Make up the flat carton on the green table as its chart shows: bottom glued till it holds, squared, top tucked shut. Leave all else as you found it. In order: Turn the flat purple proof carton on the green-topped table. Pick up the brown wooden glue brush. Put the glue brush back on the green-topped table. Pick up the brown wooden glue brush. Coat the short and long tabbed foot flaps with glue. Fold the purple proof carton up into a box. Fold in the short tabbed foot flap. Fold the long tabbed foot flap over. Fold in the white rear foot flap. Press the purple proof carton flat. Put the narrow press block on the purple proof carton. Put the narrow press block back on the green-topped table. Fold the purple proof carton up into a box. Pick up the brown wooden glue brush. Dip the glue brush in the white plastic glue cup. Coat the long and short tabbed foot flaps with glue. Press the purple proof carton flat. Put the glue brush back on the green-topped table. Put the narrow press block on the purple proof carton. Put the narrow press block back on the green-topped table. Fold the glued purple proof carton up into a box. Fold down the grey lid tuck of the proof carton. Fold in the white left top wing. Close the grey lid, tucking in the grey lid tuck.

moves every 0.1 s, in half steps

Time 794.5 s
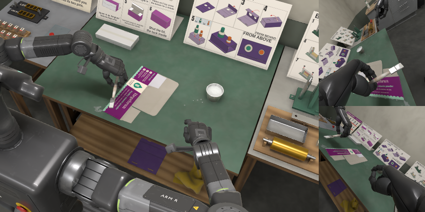C554 R535758398490597524508477597000t532578595i529610621m505540564r490538559l478537554e540678296 L466759461500600500400500509008t515465624i523442625m506442625r490458556l478458551e365716460

hold
Lt499490497
hold
R494498501 L496498502
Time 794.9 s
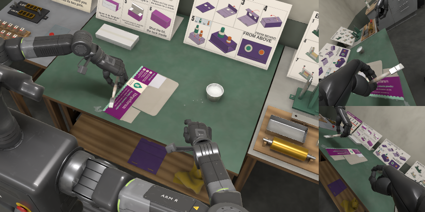C554 R534758398490597524508477597000t532578595i529610621m505540564r490538559l478537554e541678296 L467759461500600500400500509008t515465624i523442625m506442625r490458556l478458551e365716460

hold
L496498502
hold
hold
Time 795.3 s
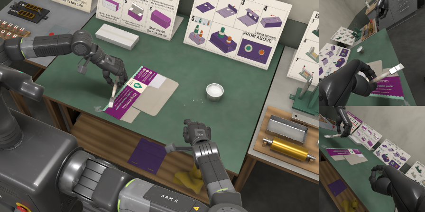C554 R534758398490597524508477597000t532578595i529610621m505540564r490538559l478537554e541679296 L466759462500600500400500509008t515465624i523442625m506442625r490458556l478458551e365716460

hold
B501496500
B504487500
R500498500 B507476500
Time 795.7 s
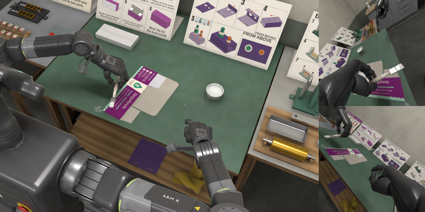C554 R536758398490597524508477597000t532578595i529610621m505540564r490538559l478537554e543679296 L468759461500600500400500509008t515465624i523442625m506442625r490458556l478458551e367716460

L506500499 B510465499
B512456499
B515449499
B516443500
